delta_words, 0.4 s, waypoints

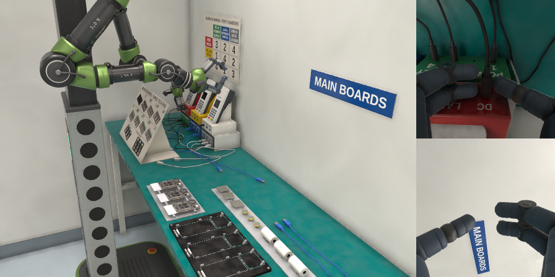R 67 294 1372, 91 -20 36, -18 -98 -7, 21, tips 0 -20 129, 12 18 131, -12 19 131. L -166 666 2083, 10 99 3, -34 1 94, 14, tips 0 16 128, 12 -16 131, -12 -15 130. Base. Camera 1557, 0 38 93, 100 0 0

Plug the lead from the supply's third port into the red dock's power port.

R right 0 tipaway 0 open 1t500499500i500500500m500500500 L right 0 tipleft 1 close 8t500496501i500504500m500503500
